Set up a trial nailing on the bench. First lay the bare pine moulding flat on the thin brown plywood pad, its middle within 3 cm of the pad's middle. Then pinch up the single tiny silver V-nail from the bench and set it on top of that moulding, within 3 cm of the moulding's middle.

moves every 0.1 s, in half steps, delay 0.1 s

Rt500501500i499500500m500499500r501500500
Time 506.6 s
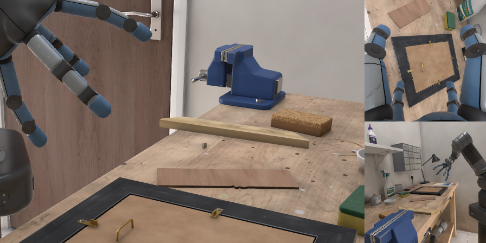C517 R475537400567570523529504405150t500414647i586500647m500586647r414500647e446481475

Rt500502500i500500499m500496501r504500501
Rt500518506m500484505r516500505
Rt500519505i499500499m500484504r516500504
Rt500517504i497500500m500484504r516500504
Rt500508501i496500500m500486502r516500503
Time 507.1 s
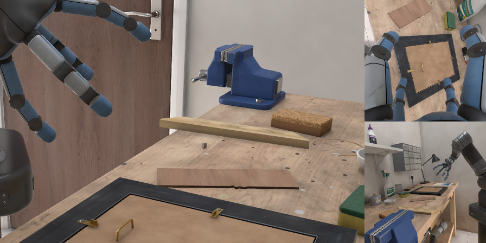C517 R475537400567570523530504405125t500431652i584500646m500572651r428500651e446481475

Rt500507500i495500500m500488501r516500502
Rt500507500i495500500m500491500r516500501
Rt500507499i496500500m500493499r516500500
Rt500507499m500494499r516500499
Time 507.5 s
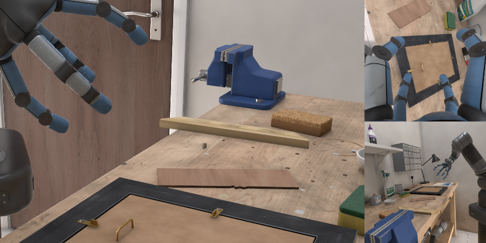C517 R475537400567570523530504405103t500440652i578500646m500559652r446500653e446481475

Rt500507498m500494499r516500498
Rt500509498m500494499r516500498
Rt500510497m500494499r516500497
Rt500510496m500494498r515500496
